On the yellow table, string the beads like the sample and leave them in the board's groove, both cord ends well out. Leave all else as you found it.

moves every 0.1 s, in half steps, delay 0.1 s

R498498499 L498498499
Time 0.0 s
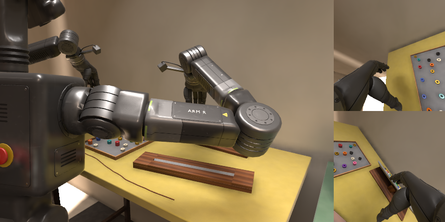C516 R521560465500600500520500598096t515488623i521606624m504606625r487607622l472604602e547545377 L417547506500600500480500402096t515512623i521394624m504394625r487393622l472396602e336520479

R508488495499502497500
R521476492499506494500
R537460486497510489500
R548450483497514486500
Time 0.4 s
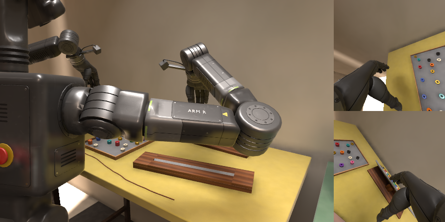C516 R524557464502600499522500597096t515488623i521606624m504606625r487607622l472604602e547545377 L417547506500600500480500402096t515512623i521394624m504394625r487393622l472396602e336520479

R556446483495514485500 L497498498
R557446481495514485500
R553450484495514485500
R545456485496512488500
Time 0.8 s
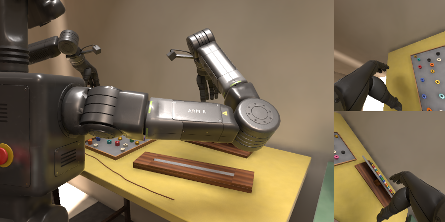C516 R534548461511599496531500595096t515488623i521606624m504606625r487607622l472604602e547544380 L417547506500600500480500402096t515512623i521394624m504394625r487393622l472396602e336520479

R528470489498508492500
R511484493
hold
hold
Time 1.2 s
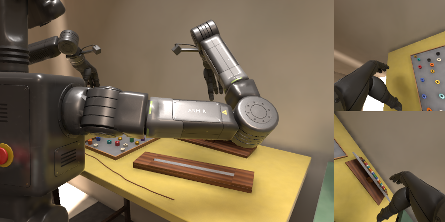C516 R541542459516599494536500593096t515488623i521606624m504606625r487607622l472604602e547543383 L417547506500600500480500402096t515512623i521394624m504394625r487393622l472396602e336520479

hold
hold
hold
R497496498
R497494498
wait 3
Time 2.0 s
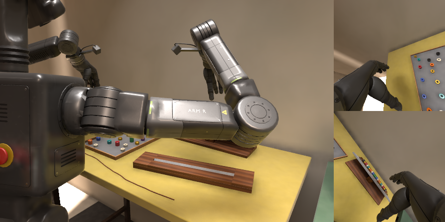C516 R541542459516598494536500593096t515488623i521606624m504606625r487607622l472604602e547543383 L417547506500600500480500402096t515512623i521394624m504394625r487393622l472396602e336520479

R497498498 Lm500502500
Li498500500m500519499r500511501l500502501
Li496500500m500544485r500542494l502524507
Li495500500m501554462r502563467l506554496
Lm502539457r503549448l507560468
Li498500500m501516471l504536455
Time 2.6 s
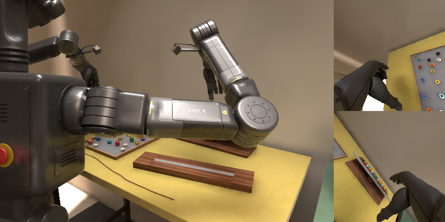C516 R541542459516599494536500593096t515488623i521606624m504606625r487607622l472604602e547543383 L417547506500600500480500402079t515512623i517394624m505441607r488440612l475426609e336520479

Lm501503489l501509466
Lm501501494l500499488
Lm500500495r500499495l501500495
Ll501499497 B497498496
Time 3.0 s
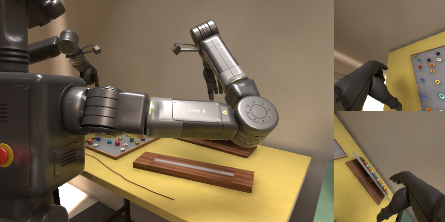C516 R541542459516599494536500593096t515488623i521606624m504606625r487607622l472604602e547543383 L417547506500600500480500402072t515512623i515395624m506456578r490461570l478462563e336520479

Lm500500499l500499497 B488494485
B475488470
B464482456
B454478444
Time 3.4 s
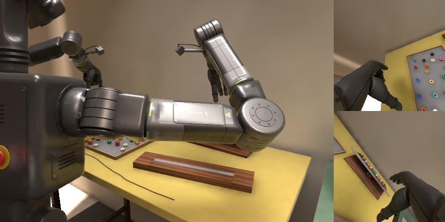C516 R545542449516598492540500591096t515488623i521606624m504606625r487607622l472604602e549543371 L424548501500600499476499403072t515512623i515394624m506457574r490460566l479461560e342520476

B448476437
B444475432
B445475432
B447476435
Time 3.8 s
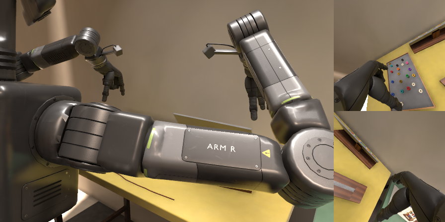C516 R562542397514599490557500582096t515488623i521606624m504606625r487607622l472604602e551542321 L453547470500600500459500409072t515512623i515394624m506457574r490460566l478461560e367520463

B452478441
B460482452
B471486464
B483491478
